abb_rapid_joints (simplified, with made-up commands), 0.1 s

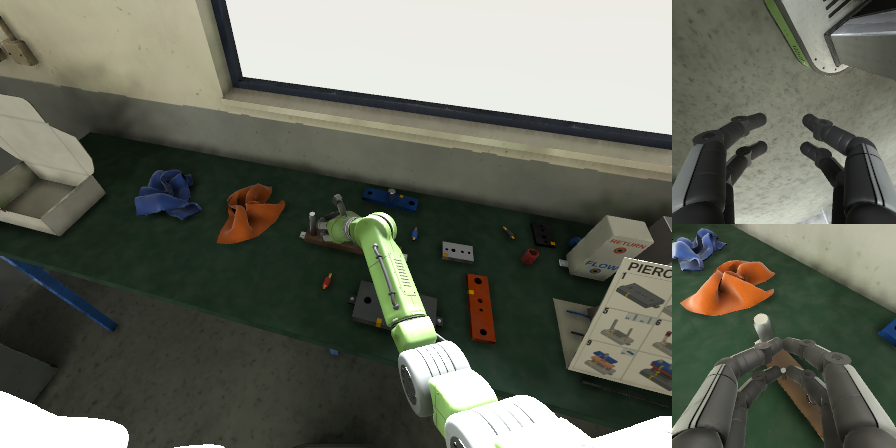R joints -13 18 11 67 38 -60 78, 700 26 943, 62 45 -64, 58 -82 -1, 0, tips 18 -7 146, 18 6 146, -18 9 147, -18 -11 147. L joints 99 -12 6 50 141 52 137, -22 365 574, -31 -1 -95, -60 -78 20, 39, tips 18 28 147, 18 -28 146, -18 -28 146, -18 28 147. Torso joints 807. Base. Head 0 50. Camera 111 1 1649, 64 0 -77, 0 -100 0
T_ROB_R: MoveAbsJ [-13.5,18.4,11.1,67.4,37.9,-59.6,77.5], v10, fine, tool0;
T_ROB_R: g_MoveTo 0.0;
T_ROB_R: Set_thumb [18.4,-7.4,145.9];
T_ROB_R: Set_index [18.4,6.0,145.7];
T_ROB_R: Set_middle [-18.4,9.0,146.7];
T_ROB_R: Set_ring [-18.4,-11.0,146.6];
T_ROB_L: MoveAbsJ [98.7,-11.9,6.0,50.0,140.5,52.0,137.1], v10, fine, tool0;
T_ROB_L: g_MoveTo 39.4;
T_ROB_L: Set_thumb [18.4,27.8,146.8];
T_ROB_L: Set_index [18.4,-27.5,146.3];
T_ROB_L: Set_middle [-18.4,-27.5,146.3];
T_ROB_L: Set_ring [-18.4,28.1,146.6];
Set_torso [806.7];
Set_base [0.0,0.0,0.0];
Set_head [0.1,50.0];

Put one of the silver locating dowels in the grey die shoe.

T_ROB_R: MoveAbsJ [-16.7,6.6,16.3,79.2,29.2,-62.4,91.4], v500, fine, tool0;
T_ROB_R: Set_thumb [18.4,-5.7,145.1];
T_ROB_R: Set_index [18.4,3.7,144.6];
T_ROB_R: Set_middle [-18.4,3.0,144.4];
T_ROB_R: Set_ring [-18.4,-4.9,144.3];
T_ROB_L: MoveAbsJ [98.9,-11.9,6.0,50.0,140.6,52.0,136.9], v10, fine, tool0;
T_ROB_L: g_MoveTo 39.9;
T_ROB_L: Set_thumb [18.4,28.0,146.9];
T_ROB_L: Set_index [18.4,-27.8,146.7];
T_ROB_L: Set_middle [-18.4,-27.8,146.7];
T_ROB_L: Set_ring [-18.4,28.2,146.2];
Set_base [0.1,0.0,0.0];
